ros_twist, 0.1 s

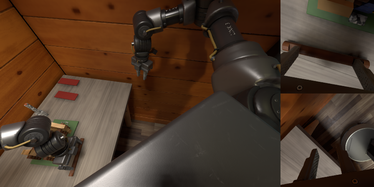R 509 -298 1007, 0 0 -100, -94 -34 0, 36. L 359 208 831, -5 3 -100, 83 -56 -6, 110. Base. Camera 112 -39 1501, 49 -31 -82, -53 -85 0

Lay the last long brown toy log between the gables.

right_twist: {linear: {x: 0.000, y: 0.000, z: 0.000}, angular: {x: 0.00, y: 0.00, z: 0.00}}
right_gripper: {position: 0.036}
left_twist: {linear: {x: -0.013, y: 0.007, z: -0.001}, angular: {x: 0.00, y: 0.00, z: 0.00}}
left_gripper: {position: 0.110}
cmd_vel: {linear: {x: 0.000, y: 0.000}, angular: {z: 0.00}}
